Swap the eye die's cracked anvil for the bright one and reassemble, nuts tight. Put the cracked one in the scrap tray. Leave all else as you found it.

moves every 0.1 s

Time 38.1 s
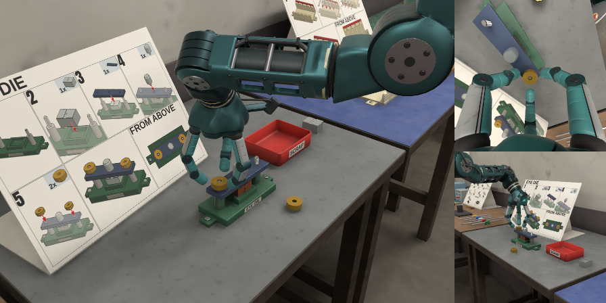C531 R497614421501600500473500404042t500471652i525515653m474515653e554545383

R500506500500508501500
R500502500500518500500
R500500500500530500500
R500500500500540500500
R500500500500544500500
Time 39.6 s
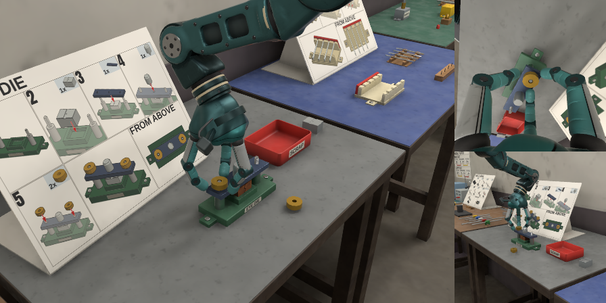C531 R497617421501600500428500570042t500471652i525515653m474515653e533526404

hold
R499500500500501501500
hold
hold
hold
Rt500503500i497498500m503498500
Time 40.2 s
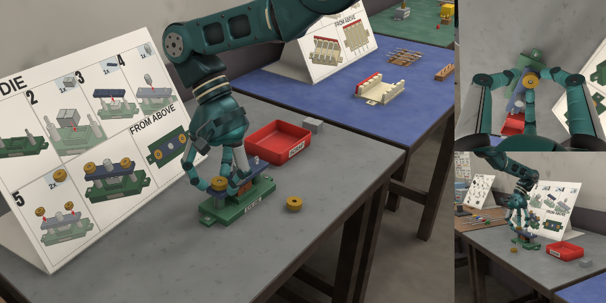C531 R497617421500600500430500571042t500471652i525515653m474515653e534527404

Rt500508500i492496500m508495500
Rt500504499i495497498m505497498
Rt500515494i481489491m519489491
Rt500503500i497498500m503498500
Rt500498501i501500501m499501501
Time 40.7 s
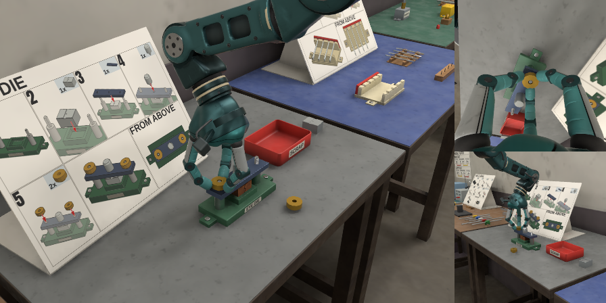C531 R497617421500600500430500571025t500479651i518511651m482510651e534527404

Rt500511495i484491491m516491491
R501500500t500525485i468482476m532482476
R501500500500499500500t500532479i461477466m539478466
R501500500500496500500t500530481m537479468
R501499500500493500500i462478468
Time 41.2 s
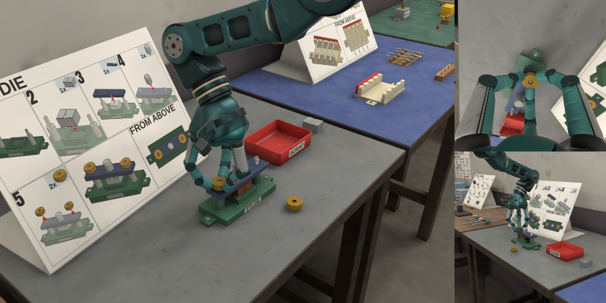C531 R497617421500600500428500569022t500481650i517510651m484510650e534527404

R500499500500488500500t500529482
R500499500500481500500
R500499500500473500500
R500499500500466500500
R500499500500458500500
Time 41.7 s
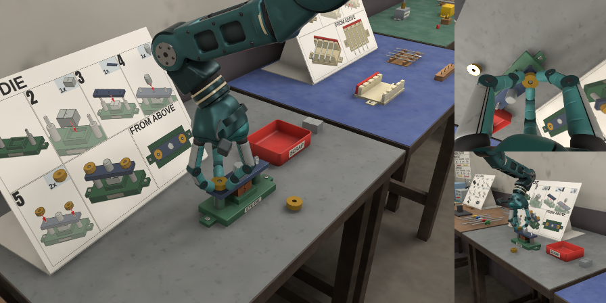C531 R497617421500600500406500534022t500481650i517510651m483510650e531526401

R500499500501453500500
R500499500501451500500
R500499500500451500500
R500499500500451500500
R500499499501451500500
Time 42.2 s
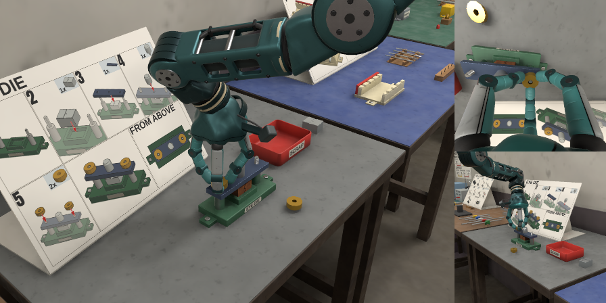C531 R497617421500600499415499447022t500481650i517510651m484510650e540536390

R500499499501451500500
R501500499500450500500
R501500500500451500500
R501499500500451500500
R501500499500451501500
